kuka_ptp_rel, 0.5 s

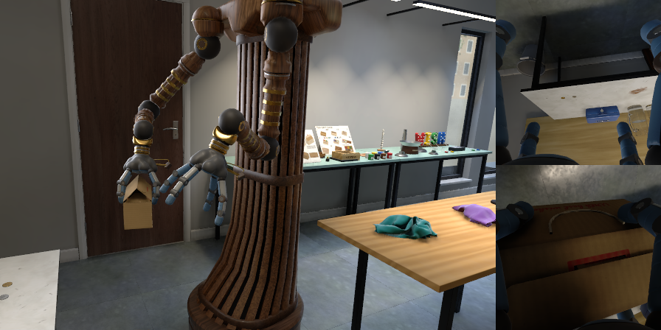R joints 60 47 -118 112 34 -69 47, 527 -71 133, 22 24 -95, 91 30 29, 145, tips 0 -87 180, 81 -3 179, -1 78 179, -78 -1 179. L joints 58 -13 -32 126 12 -94 -93, 532 323 222, 45 -12 -88, -31 91 -28, 195, tips 0 110 179, 110 0 179, 0 -110 179, -110 0 179. Torso joints 560. Base. Camera 1078 1194 557, -65 -73 -20, -75 66 3

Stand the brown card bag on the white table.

R: PTP_REL {A1 0.18, A2 0.04, A3 -0.16, A4 0.22, A5 -0.12, A6 -0.01, A7 0.08}
R: GRIP(130.4)
R: SET_thumb({thumb_x 0.0, thumb_y 1.3, thumb_z 0.2})
R: SET_index({index_x -0.2, index_y -1.0, index_z 0.9})
R: SET_ring({ring_x -1.0, ring_y 0.0, ring_z 0.3})
L: PTP_REL {A1 0.00, A2 -0.19, A3 0.07, A4 0.23, A5 -0.03, A6 -0.03, A7 -0.12}
SET_base({forward 68.9, left 38.4, turn_left 1.67})
